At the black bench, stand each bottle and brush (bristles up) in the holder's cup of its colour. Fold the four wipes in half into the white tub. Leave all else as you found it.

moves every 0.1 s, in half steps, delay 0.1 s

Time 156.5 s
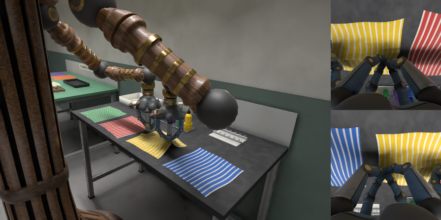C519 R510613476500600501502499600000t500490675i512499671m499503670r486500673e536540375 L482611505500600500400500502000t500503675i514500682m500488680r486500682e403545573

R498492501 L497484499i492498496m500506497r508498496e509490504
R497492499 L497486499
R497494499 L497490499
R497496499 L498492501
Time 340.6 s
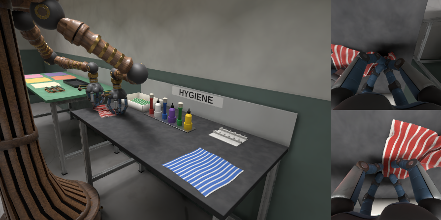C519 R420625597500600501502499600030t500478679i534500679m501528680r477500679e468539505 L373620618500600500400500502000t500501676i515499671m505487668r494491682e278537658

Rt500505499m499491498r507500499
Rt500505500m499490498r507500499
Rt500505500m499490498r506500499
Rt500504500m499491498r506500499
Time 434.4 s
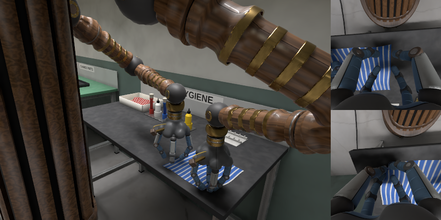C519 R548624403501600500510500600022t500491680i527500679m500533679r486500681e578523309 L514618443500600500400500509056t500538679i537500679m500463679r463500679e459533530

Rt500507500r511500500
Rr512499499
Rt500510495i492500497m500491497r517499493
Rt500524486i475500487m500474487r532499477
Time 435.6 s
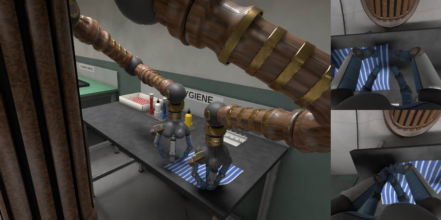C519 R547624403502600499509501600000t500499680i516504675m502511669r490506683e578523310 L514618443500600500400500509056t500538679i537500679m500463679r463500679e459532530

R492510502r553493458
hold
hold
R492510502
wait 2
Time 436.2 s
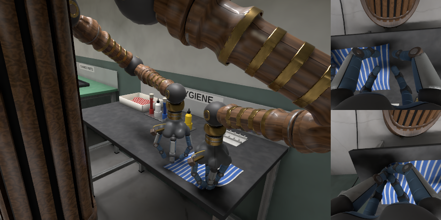C519 R547624403502600500509500600000t500499679i516504675m503511669r491508683e578523310 L514618443500600500400500509056t500538679i537500679m500463679r463500679e459533530

R492510502
hold
hold
R490510503
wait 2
R490510503
hold
R491510505
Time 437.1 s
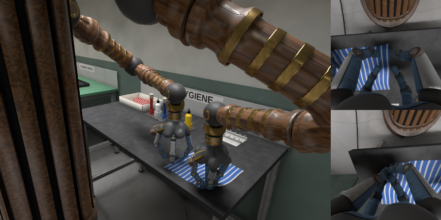C519 R547624403502600500509500600000t500499679i516504675m503511669r491507683e578524310 L514618443500600500400500509056t500538679i537500679m500463679r463500679e459533530

R490510506
hold
hold
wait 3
R489504504
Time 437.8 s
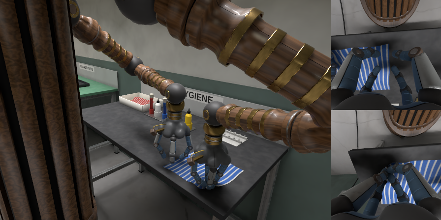C519 R546624404502600499509501600000t500499679i516504675m503511669r491507683e578524311 L514618443500600500400500509056t500538679i537500679m500463679r463500679e459532530

R490498506
R493488504
R494478501
R496478500
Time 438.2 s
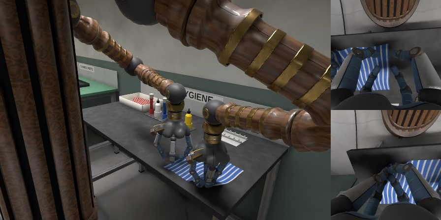C519 R545622405500600500509500600000t500499679i516504675m503511669r491508683e579524311 L514618443500600500400500509056t500538679i537500679m500463679r463500679e459533530

R498484501
hold
hold
hold
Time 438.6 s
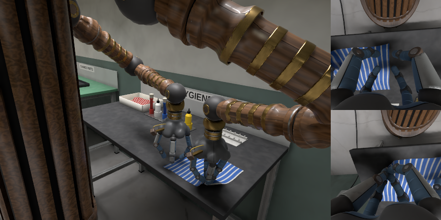C519 R545620405500600500509500600000t500500679i516504674m503510669r492509683e579523311 L514618443500600500400500509056t500538679i537500679m500463679r463500679e459532530

R496498500
L499502498
L500504496499498498500
L500508491499496498500
L499514489502494499500
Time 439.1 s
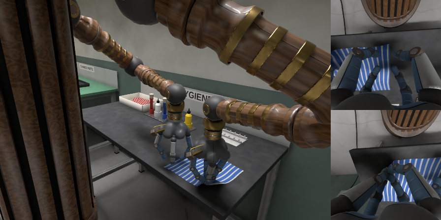C519 R545620405500600500509500600000t500500679i516504674m503510669r492509683e579523311 L514619442500600499400500508056t500538679i537500679m500463679r463500679e459533530

L500518491
L497518495500498500500
L496518497
L498516501
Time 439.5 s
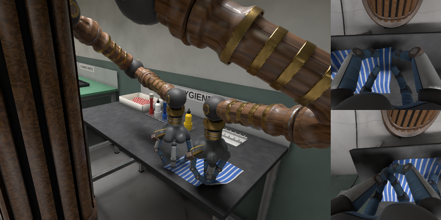C519 R545620405500600500509500600000t500500679i516504674m503510669r492509683e579523311 L514623440500600500400500506056t500538679i537500679m500463679r463500679e460536527

L498512501
L497508499
L497506499
hold
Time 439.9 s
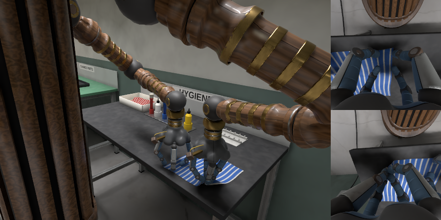C519 R545620405500600500509500600000t500500679i516504674m503510669r492509683e579523311 L515625440500600500400500506055t500538679i537500678m500463678r463500679e459537527

Li501500501
Lm500499501
hold
Lt500495500i496500501m500504501r504500501
Lr504500500
Lt500494500i495499500m501505500r505500500
Lt500495500i494499500m501507500r506500500
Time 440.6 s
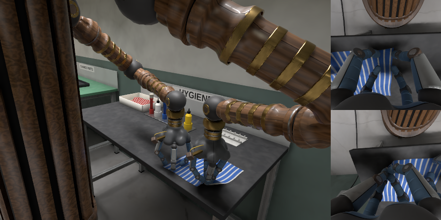C519 R545620405500600500509500600000t500500679i516504674m503510669r492509683e579523311 L515625440500600499400500506050t500534679i536501679m499464679r465500679e459537527

Lt500495500i499499499m501507499r505500500
Lt500495500i499499499m501502499r506500500
Lt500495500r506500500
Lt500494500r506500500
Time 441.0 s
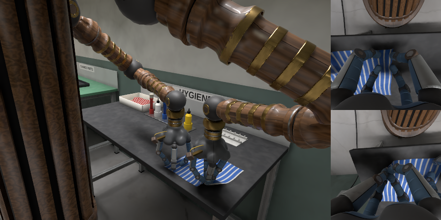C519 R545620405500600500509500600000t500500679i516504674m503510669r492509683e579523311 L515625440501600500400501506042t500528679i534501679m500466680r471500679e459537527

Lt500494499r507500499
Lt500494499r507501499
L496504497t500495500r507501499
Lt500495500r507501499
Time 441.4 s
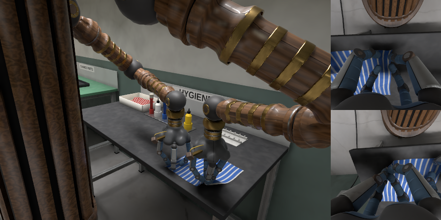C519 R545620405500600500509500600000t500500679i516504674m503510669r492509683e579523311 L515625441500600500400500506035t500521679i534500679m500467679r475499680e459537527

Lt500495500r503501499
Lt500495500
Lt500495500
Lt500495500
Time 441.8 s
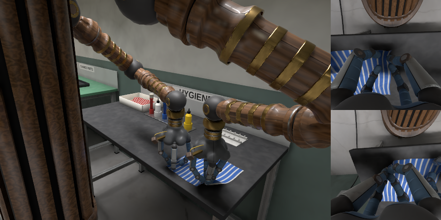C519 R545620405500600500509500600000t500500679i516504674m503510669r492509683e579523311 L515625441500600501400500505028t500515679i534500679m500467679r476499680e460537527

hold
Lt500489493i484500493m500517493r518500491
Lt500478485i468500483m500533482r533500479
Lt500473479i460500474m500540473r540500469
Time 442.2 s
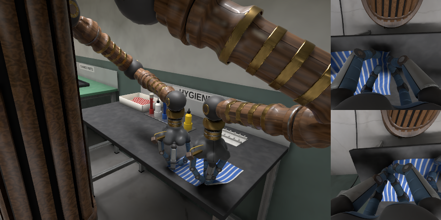C519 R545620405500600500509500600000t500500679i516504674m503510669r492509683e579523311 L514625441500600500400500506018t500509678i530500677m500471678r481500678e459537527

R497498502 Lt500478483i474500483m500526482r537503472
Li479501486m500523485
R494498501
L497500499
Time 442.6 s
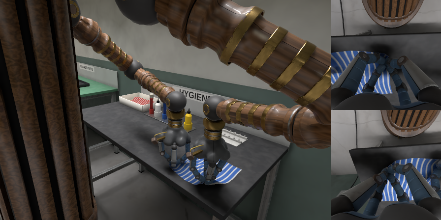C519 R545620405500600500509500600000t500500679i516504674m503510669r492509683e579523311 L515625440500600500400500506000t500504675i514499670m500486670r485496676e459537526

R497500502 Lt500478483m500523484
R497500502 Li478500485
Lr537504472
R497498502
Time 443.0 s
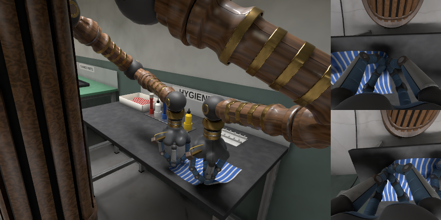C519 R545620405500600500509500600000t500500679i516504674m503510669r492509683e579523311 L515625440500600500400500506000t500504675i512500669m500486670r485496676e459537526

Li480500486
R497498502 L500500500
R496500500
R496500500
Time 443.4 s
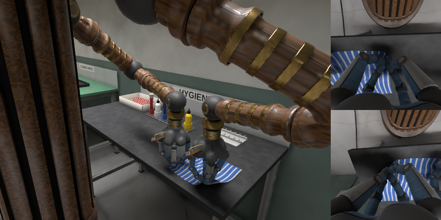C519 R544620406500600500509500600000t500500679i516504674m503510669r492509683e579523312 L515625440500600500400500506000t500504675i513500669m500486670r486496676e459537526

R497498502
R497498502
R497498502
R497498502 L499502498
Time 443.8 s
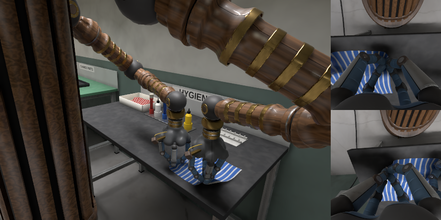C519 R544620406500600500509500600000t500500679i516504674m503510669r492509683e579524312 L515625440500600500400500506000t500505675i513500669m500486671r486496676e460537526

hold
R496500500
R496500500
R497498502
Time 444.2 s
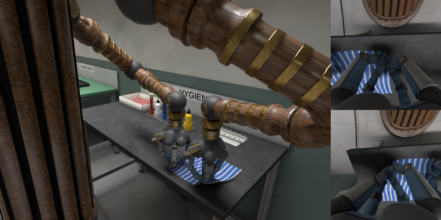C519 R543620406500600500509500600000t500500679i516504674m503510669r492509683e579524312 L515625440500600500400500506000t500505675i513500669m500486671r486496676e460537526

R497498502
hold
R497500502 L499500498
R495498503
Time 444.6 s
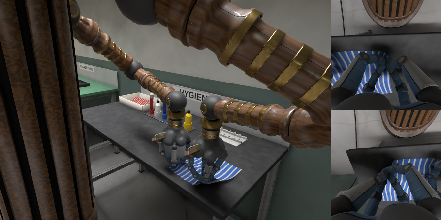C519 R543620407500600500509500600000t500500679i516504674m503510669r492509683e579524313 L515625440500600500400500506000t500505675i513500669m500486671r486496676e460537526

L499502498
hold
R497500502
hold
hold
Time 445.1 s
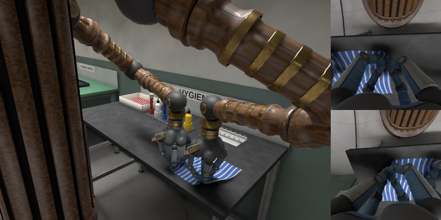C519 R543620407500600500509500600000t500500679i516504674m503510669r492509683e579525313 L515625440500600500400500506000t500505675i513500669m500486671r486496676e460537526

R496498500
hold
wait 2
R500498500 L499494498
R499496498 L497488499
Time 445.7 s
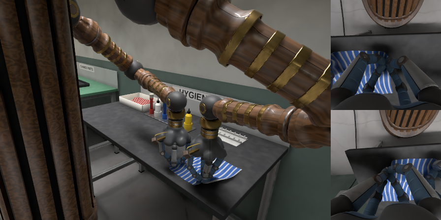C519 R543620407500600500509500600000t500500679i516504674m503510669r492509683e579525313 L515625440500600500400500506000t500505675i513500669m500486671r486496676e460537526

R501496497 L498480501t500477483
R501494497 L497472502e507486508
R501494497 L497474502m500523484e507486508
L498482501e503492505
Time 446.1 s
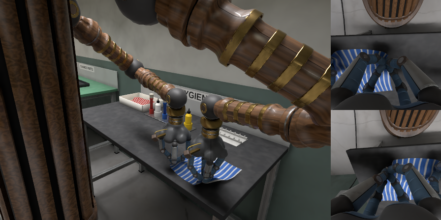C519 R543619407500600500509500600000t500500679i516504674m503510669r492509683e580524313 L515621440500600500400500506000t500504675i512499670m500486671r486496676e460536527

R499498498 L497490499
Lt500477482
hold
hold
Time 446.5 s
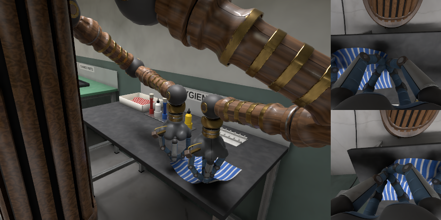C519 R544619406500600500509500600000t500500679i516504674m503510669r492509683e580524312 L515619440500600500400500506000t500504675i512499670m500486671r486496676e461535528

hold
hold
L497500499
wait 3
R499490503500496500500 L499490503
R504478507500492500500 L501480506
R509468511 L506470510
R510460515 L510460515
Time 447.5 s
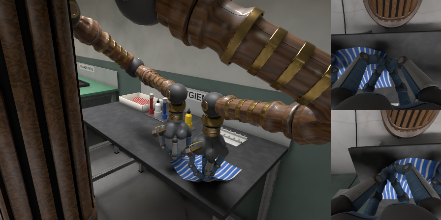C519 R544617407500600500506500600000t500500679i516504674m503510669r492509683e581522313 L515617440500600500400500506000t500504675i512499670m500486671r486496676e461534528

R514448517 L512448518
R520440519 L515440519e510466517
R523438524 L517438523e510462517
R524440528 L522438527500498500500e509464516
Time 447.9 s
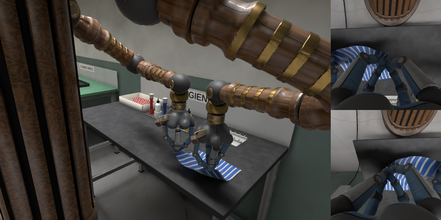C519 R547608410500600500505500600000t500500679i516504674m503510669r492509683e584517315 L518608443500600500400500506000t500504675i512499670m500486671r486496676e462528531

R527442528500498500500 L524442528
R530444529 L525444529500498500500
R531446531500498500500 L526446531
R532446533 L526448531500498500500
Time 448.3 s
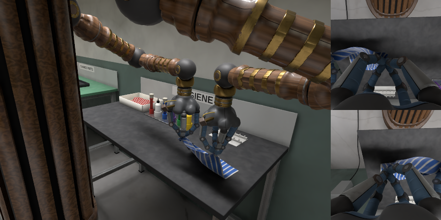C519 R555593417500600500505500600000t500500679i516504674m503510669r492509683e589511320 L524593450500600500400500505000t500504675i512499670m500486671r486496676e463521535

R534448532500498500500 L527448533500496500500e507466512
R535448533 L530448534e509462511
R533450534502498499500 L530450534
R534452536 L530452534500498500500
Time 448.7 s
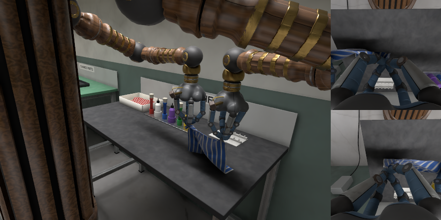C519 R563581424499600500503500600000t500500679i516504674m503510669r492509683e593504325 L531582457500600500400500503000t500504675i512499670m500486671r486496676e464514537

R536454535499498498500 L534454536
R536456535e518468533 L535454538
R532462533e515472531 L530462534
R527468528e511482524 L524470528
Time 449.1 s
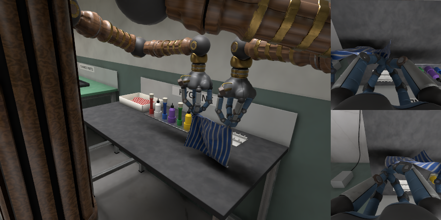C519 R571572432500600499502501600000t500500679i516504674m503510669r492509683e597498332 L539572465500600499400500502000t500504675i512499670m500486671r486496676e466507539

R518476520e508486518 L518476520
R511482512 L510482513
R504490507502500499500 L503490505502500499500
hold
